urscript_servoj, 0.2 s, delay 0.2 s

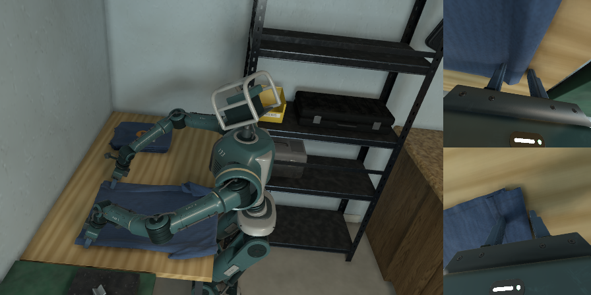R joints 86 19 -113 62 79 -52 -127, 639 -139 819, 36 -1 -93, -1 -100 0, 50. L joints 75 35 -94 68 68 -57 -138, 633 241 817, 38 0 -93, -1 100 0, 44. Torso joints 386. Base. Camera 140 1253 2025, -1 -83 -55, -99 -5 9
servoj([1.4945, 0.3239, -1.9773, 1.0869, 1.3870, -0.9107, -2.2139]) # right
rq_move(140) # right
servoj([1.3168, 0.6075, -1.6395, 1.1932, 1.1896, -0.9905, -2.4165]) # left
rq_move(152) # left
set_torso([0.386])
set_base([0.000, 0.000, 0.0000])

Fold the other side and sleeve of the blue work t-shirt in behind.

servoj([1.5001, 0.3367, -1.9742, 1.0967, 1.3906, -0.9183, -2.2226]) # right
rq_move(169) # right
servoj([1.3167, 0.5948, -1.6455, 1.1937, 1.1734, -0.9954, -2.3981]) # left
rq_move(178) # left
